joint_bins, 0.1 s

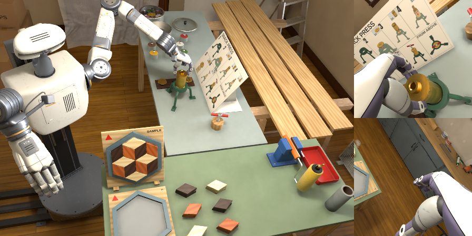R joints 133 42 -87 85 -86 97 -136, 538 -218 1281, 0 0 -100, 100 0 0, 96, tips 15 -12 123, 21 106 124, 4 106 125, -13 107 122, -28 104 102. L joints 50 143 -67 123 81 -49 63, 222 639 997, 0 0 -100, -46 -89 1, 53, tips 16 -9 125, 24 -77 125, 6 -76 126, -9 -41 57, -21 -41 52. Torso joints 615. Base. Camera 1053 -301 2032, -44 50 -75, 68 73 9

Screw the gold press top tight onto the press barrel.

128 128 128 129 128 128 129 255 128 128 128 128 128 128 128 128 128 128 128 128 128 128 128 150 124 121 121 146 124 75 101 128 128 128 128 128 128 128 128 128 128 128 128 128 128 128 129 128 128 128
